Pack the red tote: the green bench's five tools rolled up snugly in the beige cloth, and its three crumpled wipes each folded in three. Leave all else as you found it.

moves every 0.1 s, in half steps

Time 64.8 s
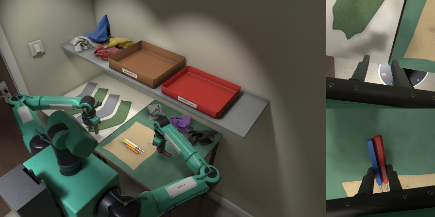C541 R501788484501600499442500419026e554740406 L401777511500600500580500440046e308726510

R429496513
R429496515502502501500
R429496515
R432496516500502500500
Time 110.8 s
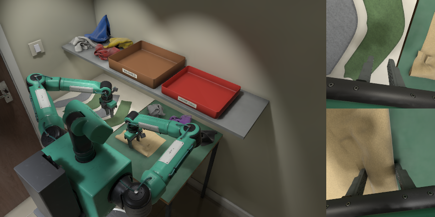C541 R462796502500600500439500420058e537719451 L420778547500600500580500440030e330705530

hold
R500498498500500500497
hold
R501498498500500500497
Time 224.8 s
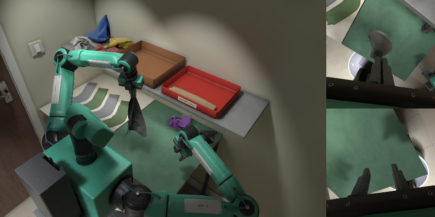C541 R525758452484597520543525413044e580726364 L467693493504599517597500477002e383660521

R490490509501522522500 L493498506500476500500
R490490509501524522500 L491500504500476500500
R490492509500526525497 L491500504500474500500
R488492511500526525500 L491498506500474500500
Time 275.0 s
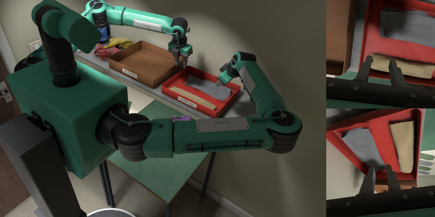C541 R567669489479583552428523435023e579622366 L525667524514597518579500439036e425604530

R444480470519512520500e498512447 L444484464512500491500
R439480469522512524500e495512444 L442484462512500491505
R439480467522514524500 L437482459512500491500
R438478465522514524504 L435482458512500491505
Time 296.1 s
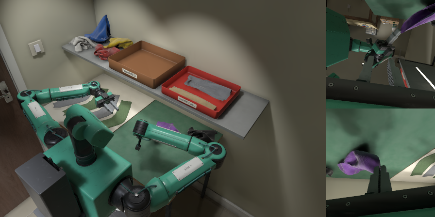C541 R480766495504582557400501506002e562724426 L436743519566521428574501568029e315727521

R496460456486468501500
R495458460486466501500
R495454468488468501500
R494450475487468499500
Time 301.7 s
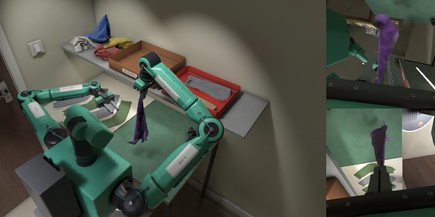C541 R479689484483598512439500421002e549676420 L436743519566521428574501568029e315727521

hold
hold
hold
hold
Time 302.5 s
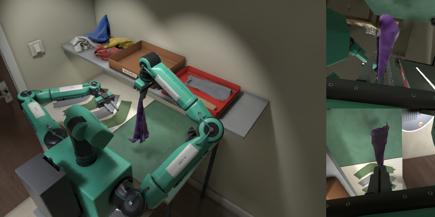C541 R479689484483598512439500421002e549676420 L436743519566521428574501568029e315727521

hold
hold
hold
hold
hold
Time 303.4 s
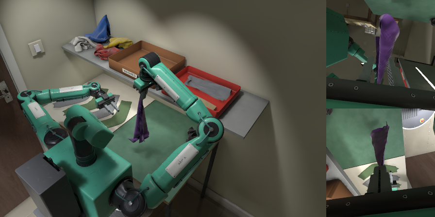C541 R479689484485598514432499427002e549675419 L437744518567520429573500569029e314727521

R501498498498518500500 L507502488500496500500
R502498500498520500500 L509504488500496500500
R502500500500522500500 L509504486
R501498498500522498500 L509504486500496498500
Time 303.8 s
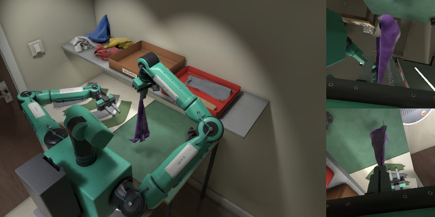C541 R479689485487598515421499439002e548673418 L439745515569520430571501570029e314728520

R501498498500522500500 L509504486
R500498498498524500500 L509504486500496498500
R502498500498526500500 L511504485
R502498500500526500500 L511506485500496500500
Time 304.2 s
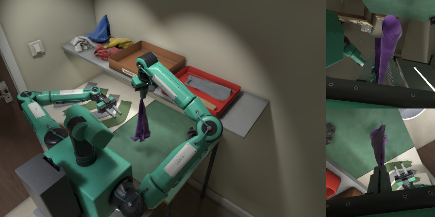C541 R479689485490598516411498454002e547671417 L441746513571518432569500572029e314728520

R502498500500526500500 L510506483500496500500
R501498498498528499500 L510504481498496499500
R501498498498528499500 L510504483498496499500
R502500500500528500500 L510506483500496500500
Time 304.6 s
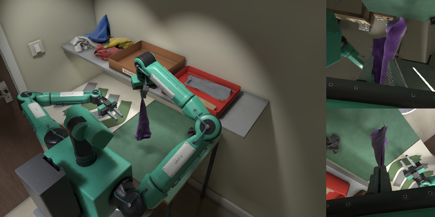C541 R480689486494598517403499474002e545668415 L444748509573517434567501574029e314729520

R502500500500528500500 L510506483500494500500
R503498497498528500500 L510506483
R501498498498526500500 L510506483500496498500
R502498500500526500500e488484493 L513506485500496498500e505494505
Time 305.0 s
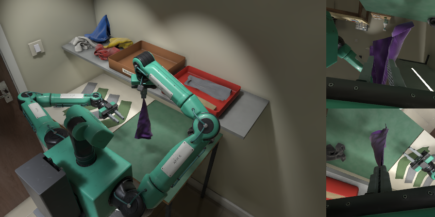C541 R480689486497599516400498494002e544665414 L446750506576516437564500577029e314729520

R502498500500526500500 L510504483500496498500
R501498498500526500500 L510502483500496500500
R501498498498526499500 L511506485500496500500
R501498498498526499500 L511506485500496498500
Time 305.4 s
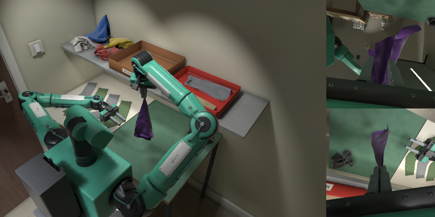C541 R480689486501599515401499515002e541662412 L448751503578516439562500579029e315728521

R500498498500524500500 L509504486
R501498498500522500500 L509502486500496500500
R503500497498520500500 L509504486500496500500
R501498498498520500500 L507504486
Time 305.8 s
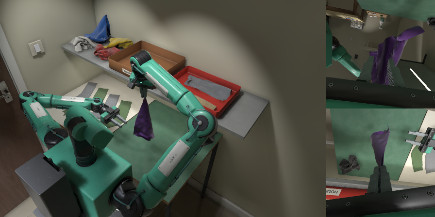C541 R481689487504599514405499531002e539660412 L450752501579515441560500580029e315729521

R501498498500520500500 L507504488500498498500
R501498498500518500500 L508502490500496498500
R501498498500516500500 L505502488
R501498498500514500500 L505502488500498500500
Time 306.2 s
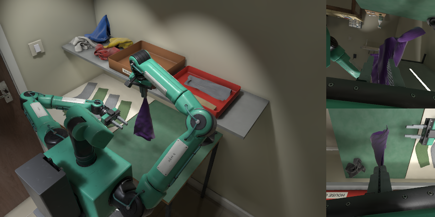C541 R481689487506599513410499544002e537658411 L452753499580514442558500581029e316729522

R500500498500510500500
hold
R501498496
hold
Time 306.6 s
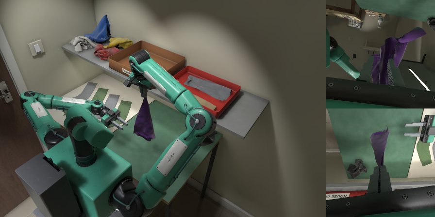C541 R481689487506599513411500546002e537658411 L452753498581514443558500581029e316730522

hold
hold
hold
hold
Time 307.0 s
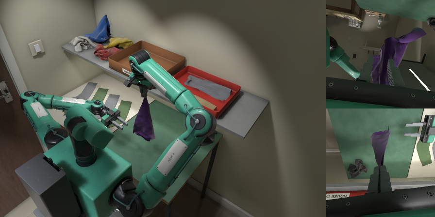C541 R481689487506599513411500546002e537658411 L452753499581514443558500581029e316730522

hold
hold
L508498492
L517500486500500502500
L525500482501502504500
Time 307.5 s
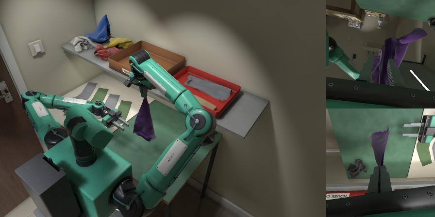C541 R481689487506599513411500546002e537658411 L454754497580515442558501581029e318730523

L526500480503502503497
L528500479
L530500479502500501500
L531500476503502503500
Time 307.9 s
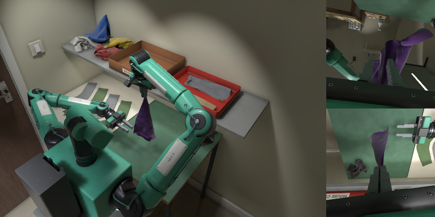C541 R481689487506599513411500546002e537658411 L461754493579517442559500581026e324729528

L529500477503502503497
L527500477503502503500
Re501502504 L526500478e536488520
L525500482
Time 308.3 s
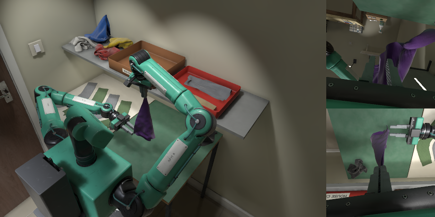C541 R481689487506599513411500546002e537658411 L467754488578519441560500580023e332727533

L519500485502500501500
L510500489
hold
hold
hold
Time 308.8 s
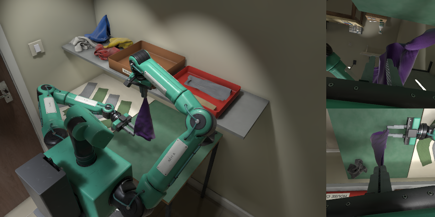C541 R481689487506599513411500546002e537658411 L469755487578521441560500580023e336726535

L501498498500500500494
hold
hold
hold
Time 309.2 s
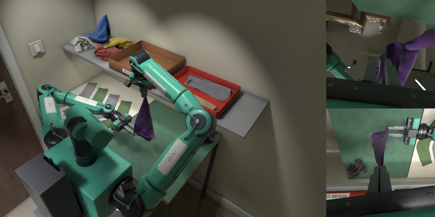C541 R481689487506599513411500546002e537658411 L469755487578520441560500580017e336726535

L501498496500500500494
hold
hold
hold
L501498498500500500497
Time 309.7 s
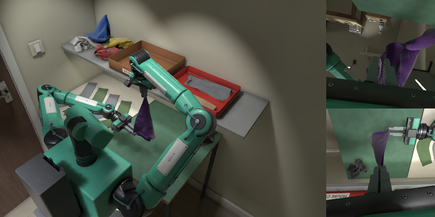C541 R481689487506599513411500546002e537658411 L469755487578520441560500580011e336727535

hold
hold
hold
L501498496500500500494
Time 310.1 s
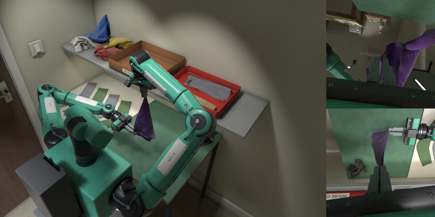C541 R481689487506599513411500546002e537658411 L469755487578520441560500580002e336727535

hold
hold
hold
hold
hold
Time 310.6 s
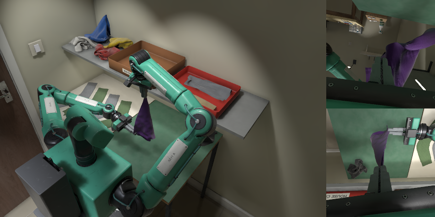C541 R481689487506599513411500546002e537658411 L469754487578520441560500580002e336727535

hold
hold
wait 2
R503500495500496498500 L496494501503500503500
R504500493500492498500 L493490504506500507500
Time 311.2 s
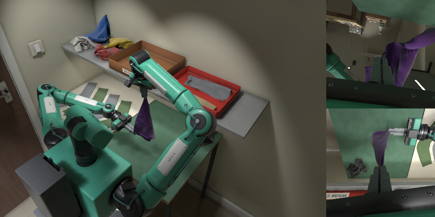C541 R481689487507599513410500544002e537658412 L469754487578522441560500580002e336726535

R508500490500490498500 L491486506508500506500
R510500489500488498500 L491486506508498506500
R510502489501488498500 L492486508508498508500
R509502488501488498500 L490484509511500510500
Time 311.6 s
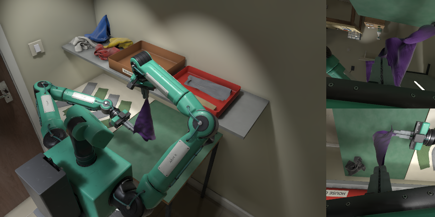C541 R483690485507599514407502536002e539659411 L467751490577530443560499580002e334719533

R511502487500486498500 L488484509511500510500
R513502487500484498500 L488482509511498512500
R513502487501482498500 L488480509511498512500
R513502487501482498500 L488480509513498511500
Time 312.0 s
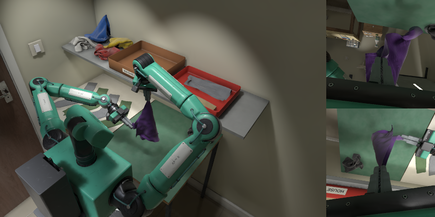C541 R486691483507599515403503524002e543661409 L464747492574541447559498581002e332712531

R513502485499482496500 L488482511513496513500
R513502485499480496500e514508490 L486482511513496513500
R515504484501480496500e516508488 L486482511513498513500e495462487
R517504484501480496500e518512490 L486480511513498513500
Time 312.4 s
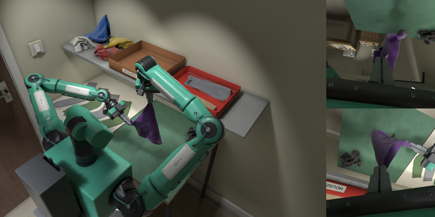C541 R489692480508598516401506509002e546663407 L461744495571553453557495582002e330704528

R517504484501478498500e519514492 L486478511516498515500
R517502486500478498500 L486476511516498515500
R517502484499478496500 L488472511516498515500
R517504484501476496500 L490470511516498515500
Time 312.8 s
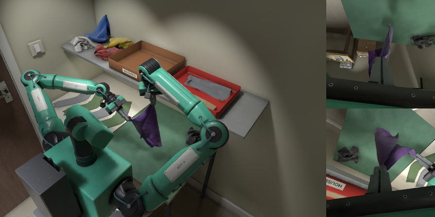C541 R492693478507598517401509492002e550666404 L458738499565566461557492582002e329697525

R517504484501476496500 L490470509516498515500
R517504484501478496500 L491468506516498515500e512478497
R516504482501478496500 L493466506514496515500
R517504484499478496500 L493464506514496515500
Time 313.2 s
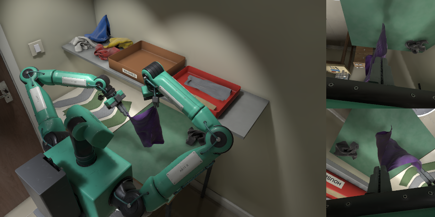C541 R496694475507598519404512475002e554669402 L456731501557576470556490582002e331691524

R517504484499478496500 L495462505516498515500
R516504482501478496500 L497462505516498515500
R516502482501478496500e511504477 L499462502516498515500
R517502484499478496500e507494468 L500460500516498515500
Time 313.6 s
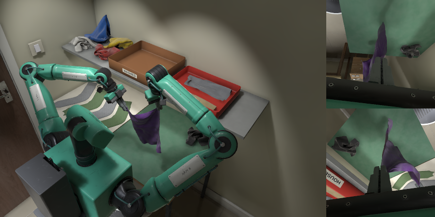C541 R500695472507598520410514459002e557672398 L455723502548585481556486582002e335681521

R515502484499478496500e509500475 L501460498514498515500e532468497
R515504484501478498500e513510485 L504460499513498513500
R514504489501478498500 L506462501513496513500
R513504487501480496500 L505462497513498513500
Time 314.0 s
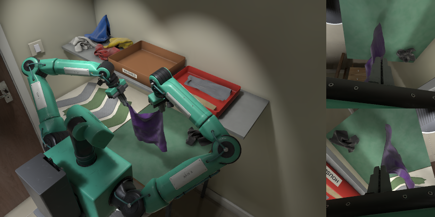C541 R503696469506598521418517445002e559673393 L456715503539592491556484581002e341673519

R513502485501482496500 L505462495513498511500
R513502487500482498500 L505462495513498511500
R511502487500482498500 L507464494513498511500e535472492
R511504487499484496500 L509468494511498512500e537482500
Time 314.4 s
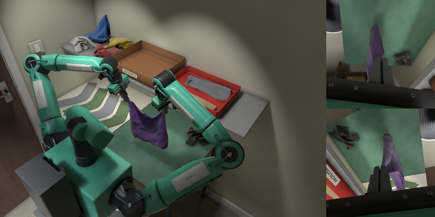C541 R506697466505597522427518434002e562676391 L458707502531595500557482580002e348665516

R510502489499486496500 L507470494511498510500e534480498
R510502489501486498500 L507470494510498508500e530474489
R508500490501486498500 L507472494508498508500
R508500490500488498500 L508476492508498508500
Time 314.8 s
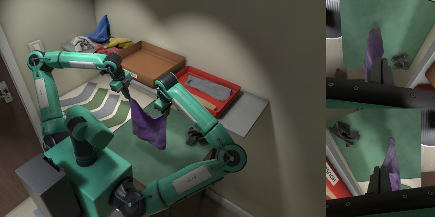C541 R508697464505597522435520427002e564678389 L459701501524597507557480580002e354660514

R506502492500490498500 L509478494508500506500
R504502493500492498500 L505482495505500505500
hold
R500498498500498500500 L498496499
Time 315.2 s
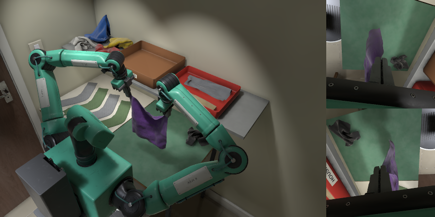C541 R509698464504597522439520424002e565679388 L461698500521597510557480579002e358657511

L498498499502500500500
hold
hold
hold
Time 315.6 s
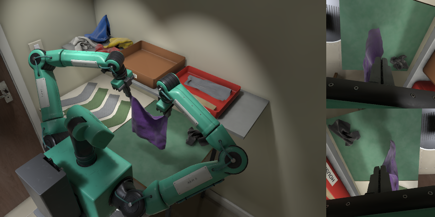C541 R509698464504597522439520424002e565680388 L461698500521597510557479579002e358656511

R495498497 L498500500
hold
R498500499
hold
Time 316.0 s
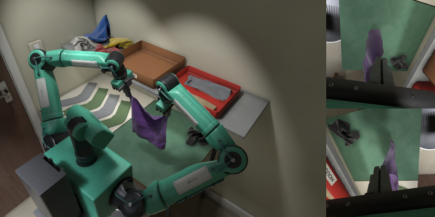C541 R509698464504597522439520424002e565679388 L461698501521597510557479579002e358657511

hold
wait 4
R501500496502500500500 L498500499
R504504493 L498504499
R508506490501500498500 L500508498502500500500
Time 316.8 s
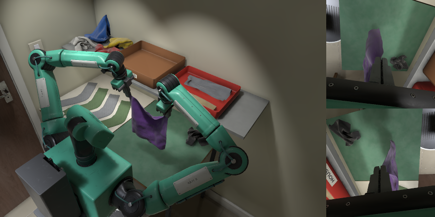C541 R510699463504597523439521424002e566680387 L460699501521597510557479579002e358657511

R508508490501500498500 L500508498503500497500
R508510490 L498508499
R508508492504500499500 L498508499
R508506492 L500508498502498500500
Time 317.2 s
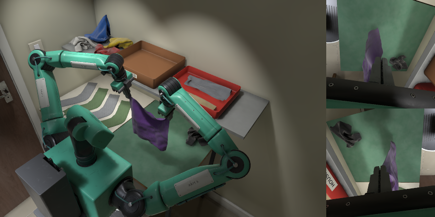C541 R512701462505597525439523424002e567682384 L460701501522597512557477579002e357657512

R506506492501500498500 L500506498
L498502499501500498500
L498498499
hold
